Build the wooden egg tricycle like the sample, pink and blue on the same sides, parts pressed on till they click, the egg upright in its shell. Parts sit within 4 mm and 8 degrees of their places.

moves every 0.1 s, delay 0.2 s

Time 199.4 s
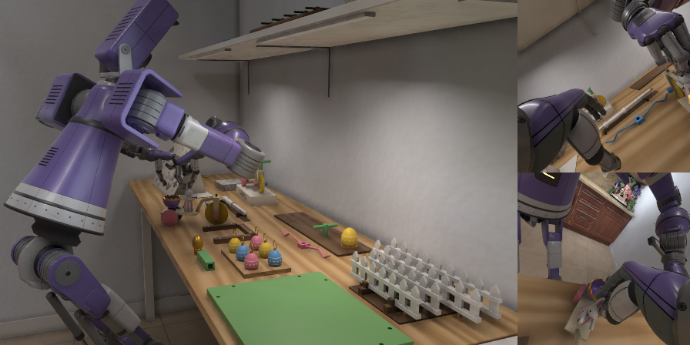C510 R438578673500600500401500513005t515541622i524560626m506560625r490543556e490547608 L419580719541591508411542481075t515499624i524408625m507408625r490460566e309518708

Rt500484502i499511499m500510500r500498506
Rt500488502r500498506
Rt500493501i500502500r500499505
hold
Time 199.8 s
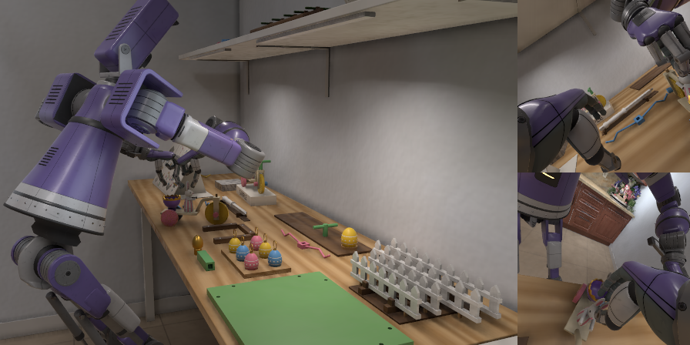C510 R438578673500600500401500513032t515526623i524572625m507572625r490541562e490547608 L419580719541591508411542481075t515499624i524408625m507408625r490460566e309517708

L500500500
R501501500r500500501
R502505499
R503511499
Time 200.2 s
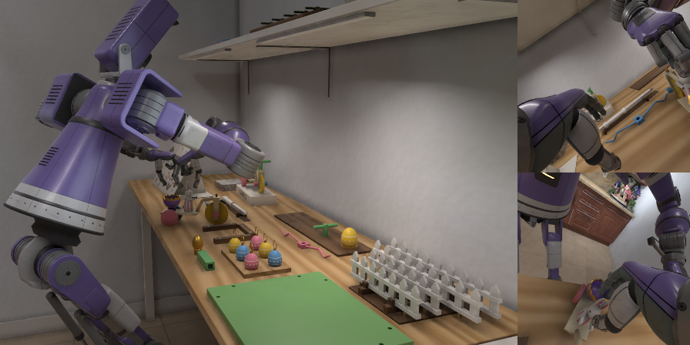C510 R438578673500600500401500513037t515521624i524573625m507573625r490540565e490547608 L419580719541591508411542481075t515499624i524408625m507408625r490460566e309517708

R502514499
R501514500
R500510500
hold
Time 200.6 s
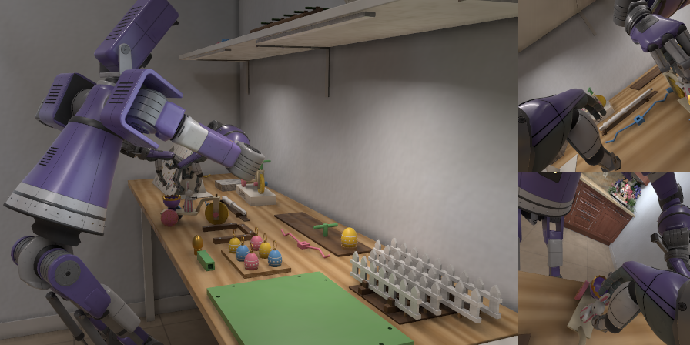C510 R439582673500600500401500513037t515521624i524573625m507573625r490540566e489548607 L419580719541591508411542481075t515499624i524408625m507408625r490460566e309517708

hold
hold
Rt500505500i500495500m500495500
hold
Ri500495500m500495500
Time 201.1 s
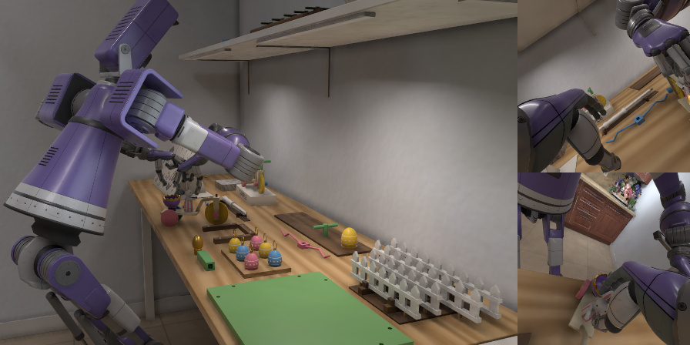C510 R439584673500600500401500513037t515521624i524573625m507573625r490540566e489549606 L419580719541591508411542481075t515499624i524408625m507408625r490460566e309517708

Rt500504500i500495500m500495500
Ri500495500m500495500
Rt500503500i500495500m500495500
Rt500499500i500495500m499500500
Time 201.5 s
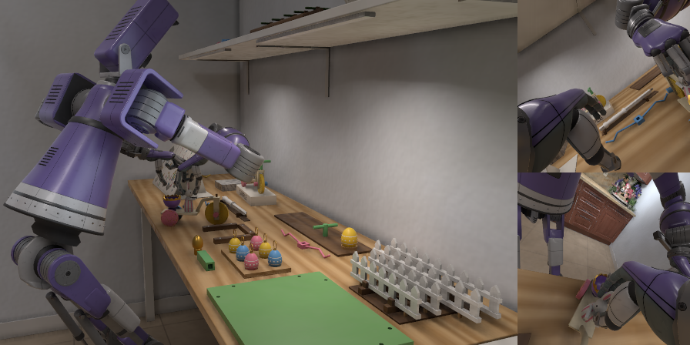C510 R439584673500600500401500513025t515527624i524566625m507566625r490540566e489549606 L419580719541591508411542481075t515499624i524408625m507408625r490460566e309517708

R500500500i500495500m500501500
Rt500503499i499499499m500498499
Rt501510498i499498499m500495498r500500498
Rt501511498r500500497
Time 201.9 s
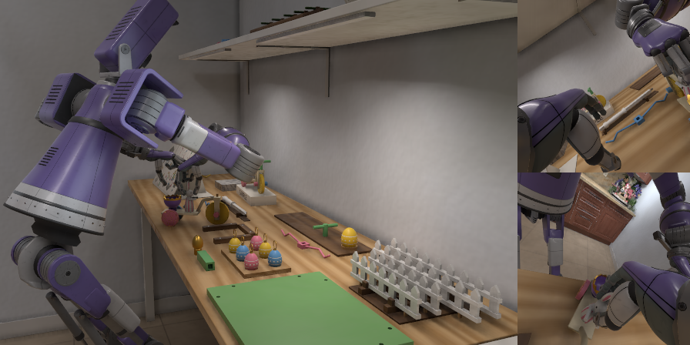C510 R439584673500600500401500513023t515525624i524561626m506565626r490540566e489549606 L419580719541591508411542481075t515499624i524408625m507408625r490460566e309517708

Rt501510498i499496499m500495499r500500497
Rr500500497
Ri499495498m500494498r500500497
Rr500500497
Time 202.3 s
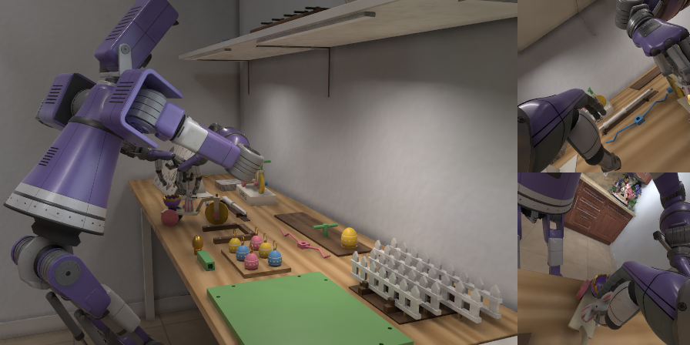C510 R439584673500600500401500513020t515528624i524562625m506564625r490540563e489549606 L419580719541591508411542481075t515499624i524408625m507408625r490460566e309517708

Rr500500497
hold
R500498500i499496499r500501497
R500497500
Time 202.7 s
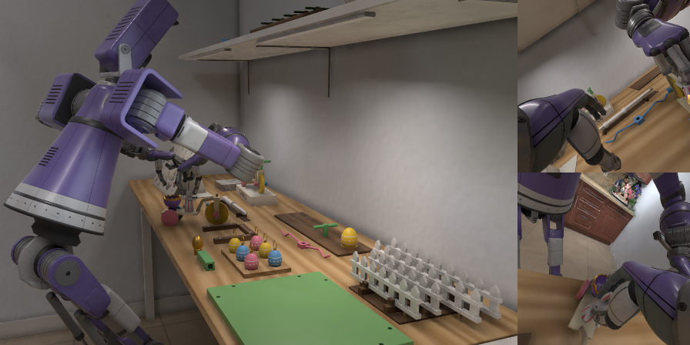C510 R439584673500600500401500513020t515528624i524562625m506564625r490540559e489549606 L419580719541591508411542481075t515499624i524408625m507408625r490460566e309517708

R500496500
Rt500510498r500501499
hold
hold
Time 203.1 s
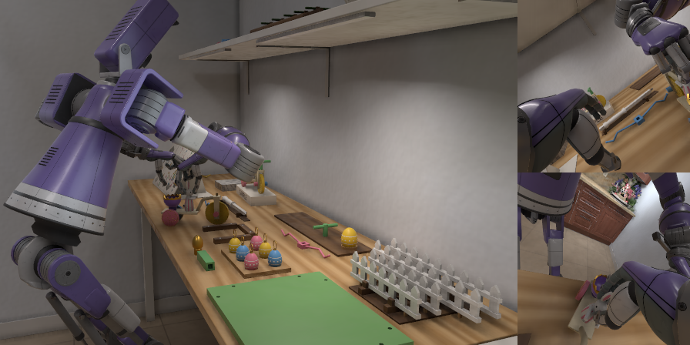C510 R439583673500600500401500513020t515528624i523562625m506564625r490541557e489549607 L419580719541591508411542481075t515499624i524408625m507408625r490460566e309517708

Rr500501499
hold
hold
hold
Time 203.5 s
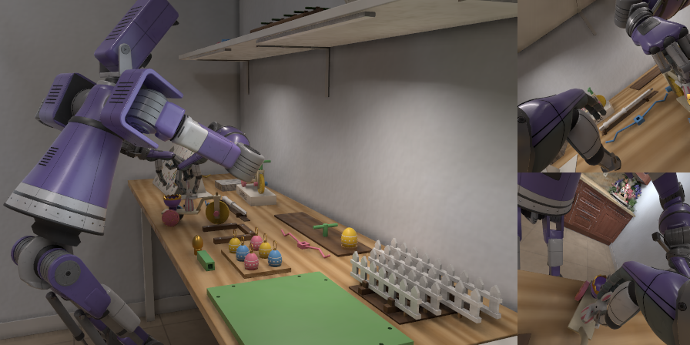C510 R439583673500600500401500513020t515528624i523562625m506564625r490543555e489549607 L419580719541591508411542481075t515499624i524408625m507408625r490460566e309517708

hold
hold
R500502500
R500504500
R500504500
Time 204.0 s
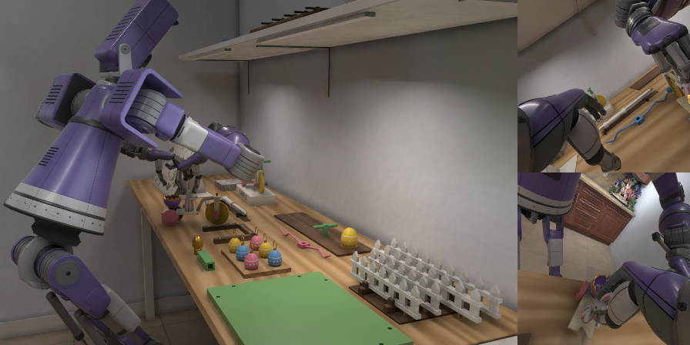C510 R439583673500600500401500513018t515529624i523561625m506563625r490543555e489549607 L419580719541591508411542481075t515499624i524408625m507408625r490460566e309517708

Rt500510497i500496499m500494498
Rt500512497i500495499m500493498
Rt500513496
Rt500514496i499495499m499492498
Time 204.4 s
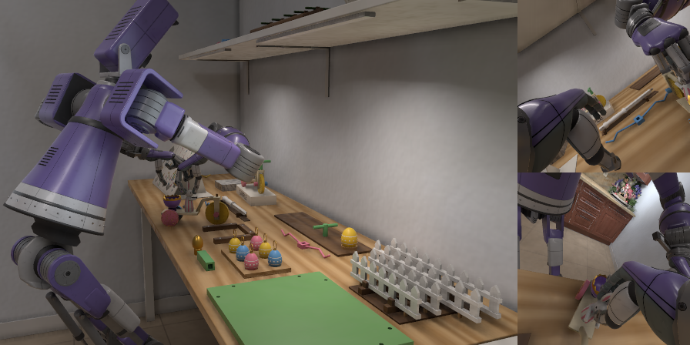C510 R439583673500600500401500513018t515529624i523561625m506563625r490543555e489549607 L419580719541591508411542481075t515499624i524408625m507408625r490460566e309517708

Rt500510497i499497499m499495498
Rt500503500i500499500m500498500
Rt500499500i500501500m501501500
Rt500499500i500502500m501502500
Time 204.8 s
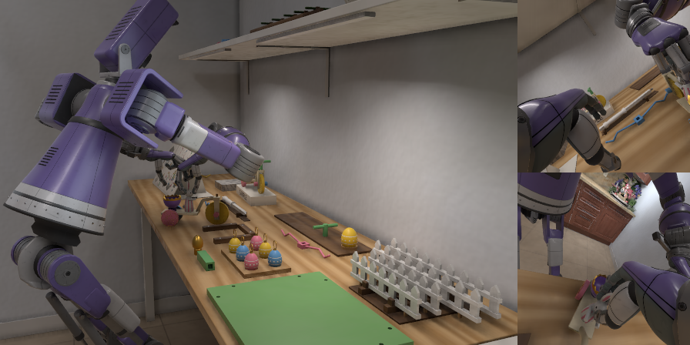C510 R439583673500600500401500513018t515529624i524560625m506563625r490543555e489549607 L419580719541591508411542481075t515499624i524408625m507408625r490460566e309517708

Rt500498500i500503500m500503500
Rt500498500i500503500m500503500
Rt500494500i500508500m500506500r500499502
Rt500493500i500509500m500508500r500499505
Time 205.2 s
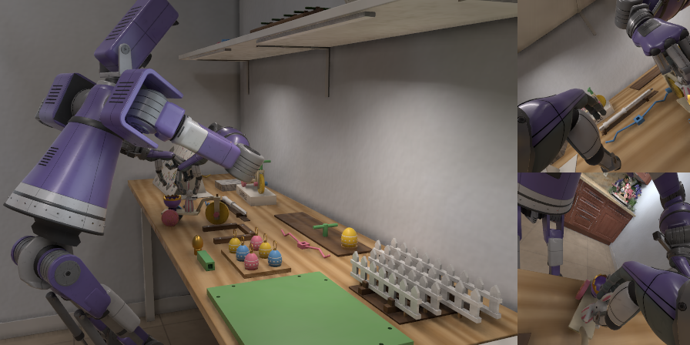C510 R439584673500600500401500513023t515526624i524563625m507565625r490543555e489549606 L419580719541591508411542481075t515499624i524408625m507408625r490460566e309517708

Rt500496500m500506500r500499506
Ri500504500r500499505
Rr500499505
Rr500499504
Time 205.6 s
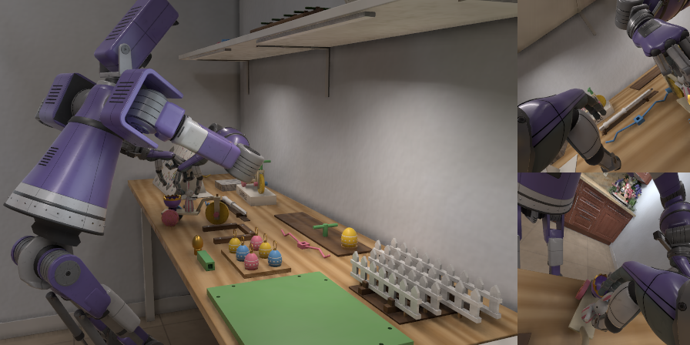C510 R439584673500600500401500513037t515520624i524572625m507573625r490542560e489549606 L419580719541591508411542481075t515499624i524408625m507408625r490460566e309517708

hold
Rr500500502
hold
hold
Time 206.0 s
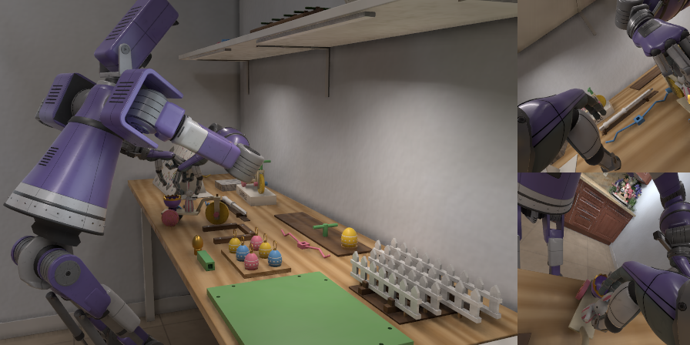C510 R439584673500600500401500513038t515520624i524573625m507574625r490540566e489549606 L419580719541591508411542481075t515499624i524408625m507408625r490460566e309517708

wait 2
R500489500t500501500i500499500m500499500
R500476500t501504500
R501462500t501509499i499497500m500496499r500500498
R505457498500502500500t500499500i500499500m500499500r500499500
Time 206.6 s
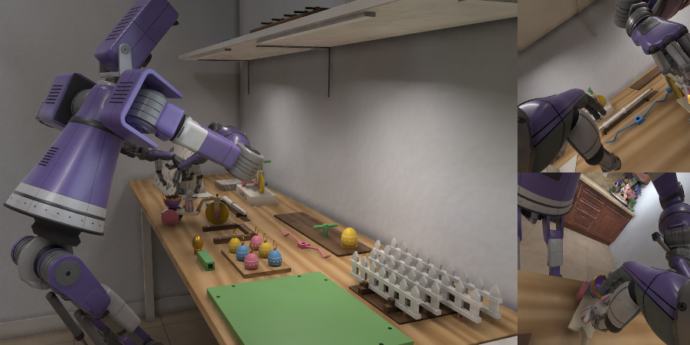C510 R439581673500600500401500513037t515521624i524573625m507573625r490540566e489549607 L419580719541591508411542481075t515499624i524408625m507408625r490460566e309517708

R521468491501506499500t500497500e515481487
R539485483502511498500i500501500r500500501
R550501478502514498500
R552507477502515499500
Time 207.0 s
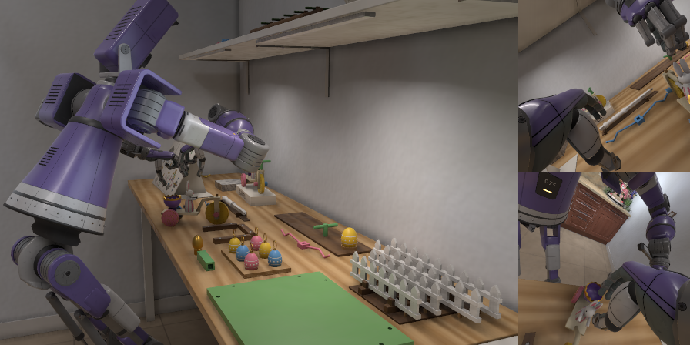C510 R444567671501600501402501518035t515522624i524572625m507572625r490540566e493542607 L419580719541591508411542481075t515499624i524408625m507408625r490460566e309517708

R553510477502515499500
R552509478502515498500
R553509478502515497500
R553509478502515498500
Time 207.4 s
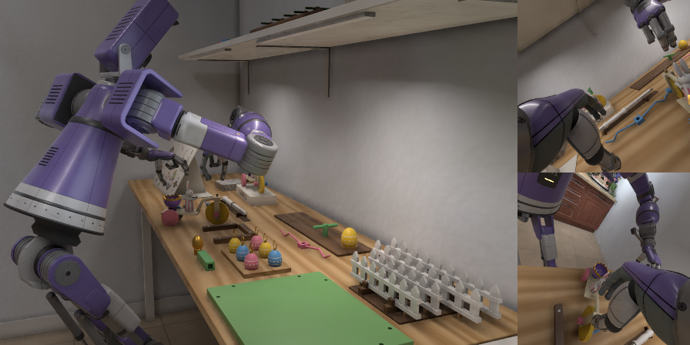C510 R466570661503600504408502539036t515521624i524572625m507572625r490540566e498541586 L419580719541591508411542481075t515499624i524408625m507408625r490460566e309517708

R553510477502515498500
R551509478502515498500e499487464
R552509478502515497500e498487467
R552509478503514498500
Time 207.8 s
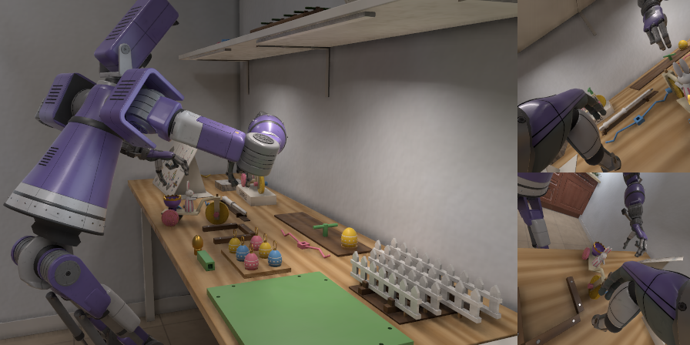C510 R488574652507600506418503558036t515521624i524572625m507572625r490540566e499538569 L419580719541591508411542481075t515499624i524408625m507408625r490460566e309517708

R553509477503515498500
R552509478502515498500
R551509478502515497500
R552509478502515497500
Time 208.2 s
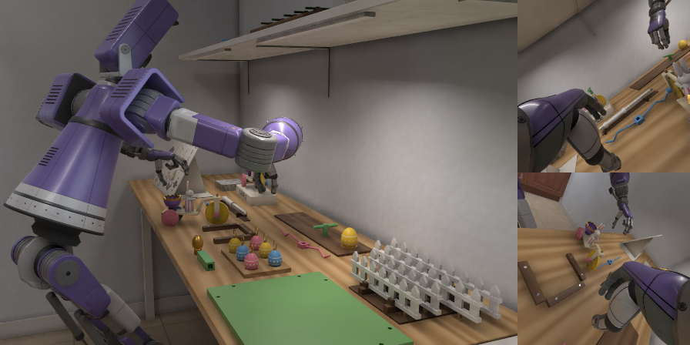C510 R512578642512599507434502575036t515521624i524572625m507572625r490540566e497533555 L419580719541591508411542481075t515499624i524408625m507408625r490460566e309517708

R553509478502515497500
R551509479502514498500
R549509479502514498500
R543507482502513498500
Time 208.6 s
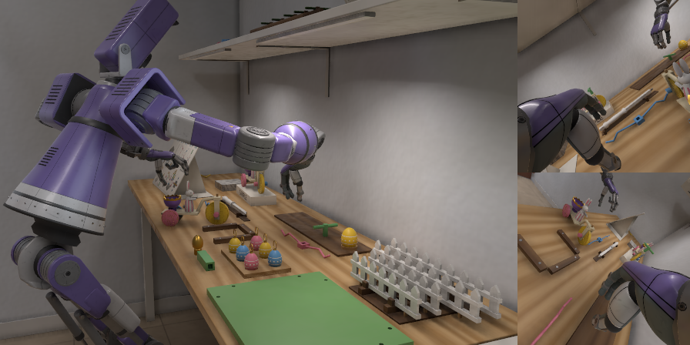C510 R531581633516598507450502586036t515521624i524572625m507572625r490540566e496532552 L419580719541591508411542481075t515499624i524408625m507408625r490460566e309517708

R534506486501510498500e501498503
R524504490501507498500
R513502495
hold
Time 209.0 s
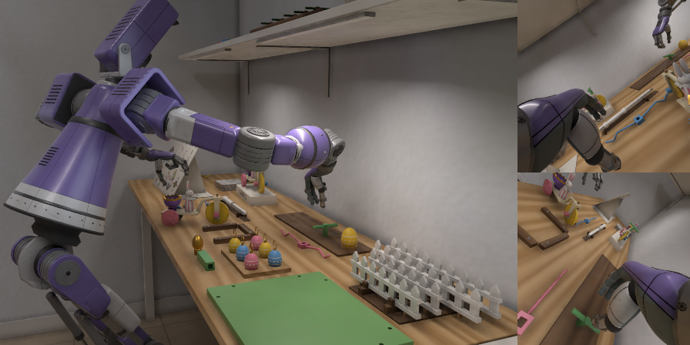C510 R548584626519598507464500593036t515521624i524572625m507572625r490540566e497532552 L419580719541591508411542481075t515499624i524408625m507408625r490460566e309517708

R500500501500500500500
hold
R500502500
R501510501
R502520502
